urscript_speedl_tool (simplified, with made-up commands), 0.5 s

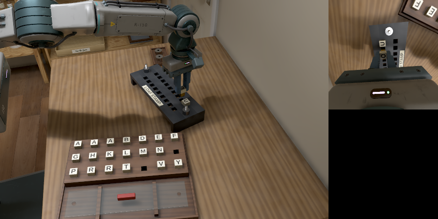R 40 601 748, 0 100 0, -86 0 -51, 19. Camera 697, -2 68 73, 100 2 0

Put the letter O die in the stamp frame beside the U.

speedl(in_tool([-0.001, -0.001, 0.036, 0.00, 0.00, 0.00]), a=5)
rq_move(234)
